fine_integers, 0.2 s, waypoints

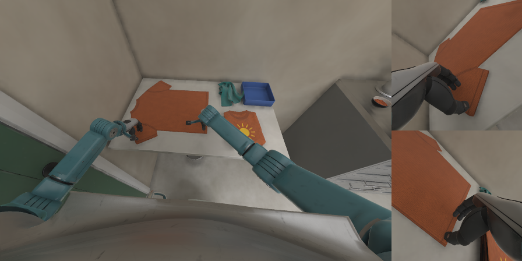R 543 -5 885, 0 0 -100, 100 0 0, 41, tips 15 19 124, 21 75 125, 4 75 125. L 450 341 885, 0 0 -100, -100 0 0, 40, tips 15 -19 124, 21 -74 125, 4 -75 125. Base. Head 5 56. Camera 104 6 1473, 56 4 -83, 8 -100 0
54283,-505,88468,22204,22220,-33,4109,1519,1880,12427,2102,7450,12518,423,7528,12513,45046,34116,88546,22196,-22212,3,3997,1532,-1926,12428,2104,-7391,12518,429,-7456,12513,0,0,0,802,9799

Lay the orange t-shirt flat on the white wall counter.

54283,-505,86068,22202,22225,-5,3083,1531,2322,12419,2103,7003,12461,422,7334,12531,45030,34316,86146,22212,-22215,-2,3070,1542,-2357,12423,2102,-7054,12515,429,-7159,12468,-6,-48,0,787,9796
